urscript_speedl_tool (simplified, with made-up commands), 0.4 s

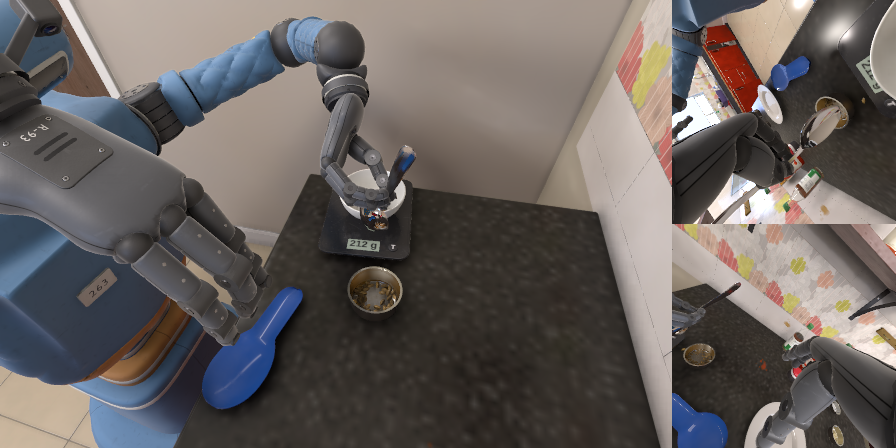R -132 221 164, 0 100 0, 94 0 -34, 96, tips 17 -13 122, 29 106 124, 6 107 125, -18 107 121. L 42 343 363, 67 40 -63, 74 -35 57, 0, tips 17 -41 123, 24 -53 124, 6 -53 124, -13 -53 119. Camera 549, -5 74 68, 100 6 0

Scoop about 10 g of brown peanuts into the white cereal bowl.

right: speedl(in_tool([0.000, 0.000, 0.000, 0.00, 0.00, 0.00]), a=5)
right: rq_move(0)
right: set_thumb([0.000, 0.000, 0.000])
right: set_index([0.000, 0.000, 0.000])
right: set_middle([0.000, 0.000, 0.000])
right: set_ring([0.000, 0.000, 0.000])
left: speedl(in_tool([-0.036, -0.097, 0.048, -0.62, -0.24, -0.01]), a=5)
left: rq_move(254)
left: set_thumb([0.000, 0.000, 0.000])
left: set_index([0.000, 0.000, 0.000])
left: set_middle([0.000, 0.000, 0.000])
left: set_ring([0.000, 0.000, 0.000])
